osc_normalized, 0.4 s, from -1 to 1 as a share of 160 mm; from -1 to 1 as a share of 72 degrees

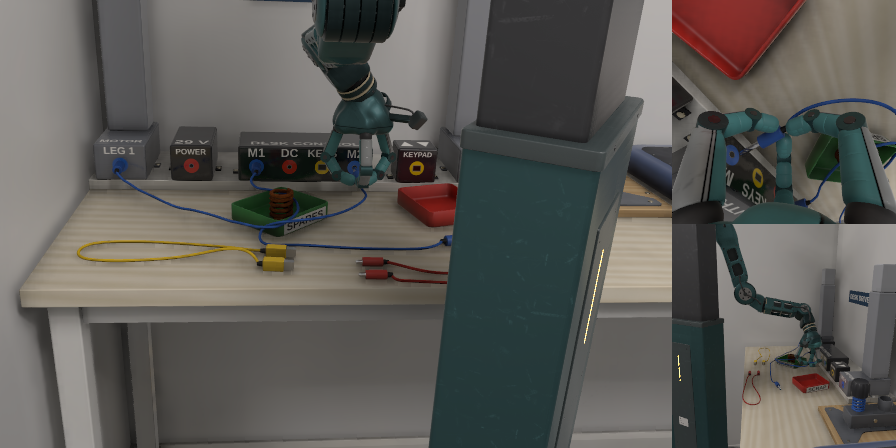R 239 -330 816, -3 4 -100, 42 91 3, 12, tips 0 -16 137, 10 6 133, -14 8 136. Base. Camera -233 637 1189, 43 -82 -38, -88 -48 4

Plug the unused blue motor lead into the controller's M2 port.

[0.052, -0.083, 0.007, 0.035, 0.025, -0.021, 0.99, 0.000, 0.000, 0.000, 0.000, 0.000, 0.000, 0.000, 0.000, 0.000, 0.000, 0.000, 0.000]
